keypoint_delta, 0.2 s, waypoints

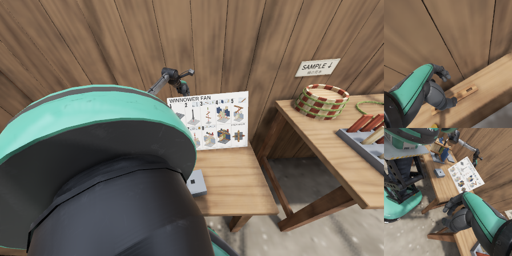R 411 261 -76, 0 100 0, -69 0 73, 11, tips 15 34 124, 24 60 125, 7 60 125, -10 40 66, -21 39 60. L -65 413 737, 20 98 -2, -8 0 -100, 52, tips 15 -13 124, 24 -80 125, 7 -80 125, -10 -40 66, -21 -39 60. Base. Head 60 41. Camera 596, -5 68 73, 100 8 0

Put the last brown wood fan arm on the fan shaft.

R500500500503500497497500503t500499500m500501500r500500500l500500500 L452533504502501496498501505t500500500i500500500m500500500r500500501l501500500 B500500500 E500500
